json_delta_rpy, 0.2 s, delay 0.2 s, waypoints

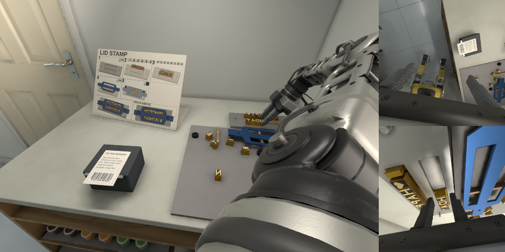R 178 -720 905, 44 24 -87, -48 88 0, 33. L 402 -42 1276, 0 0 -100, 0 -100 0, 110. Base. Head -55 35. Camera 91 -72 1279, 47 -67 -58, -82 -58 0

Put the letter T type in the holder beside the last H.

{"right": {"position": {"x": 15.2, "y": 47.6, "z": 20.0}, "rotation": {"roll": -5.6, "pitch": 3.7, "yaw": 7.0}}, "left": {"position": {"x": -0.2, "y": 0.2, "z": 0.0}}, "head": {"pan": 0.3, "tilt": 0.0}}
